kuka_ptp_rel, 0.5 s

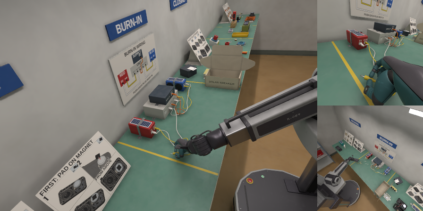R joints -19 68 62 -50 -52 128, 663 98 27, 46 17 -87, 32 -95 -1, 0, tips 18 38 104, 21 56 103, 7 33 70, -8 29 64, -17 31 56. Torso joints 702. Base. Camera 494 674 785, 29 -76 -58, -96 -25 -15

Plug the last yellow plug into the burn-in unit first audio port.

PTP_REL {A1 3.28, A2 1.77, A3 44.6, A4 2.89, A5 -21.92, A6 18.42}
GRIP(0.4)
SET_thumb({thumb_x 0.5, thumb_y 1.0, thumb_z 0.0})
SET_index({index_x -0.1, index_y -1.0, index_z 0.1})
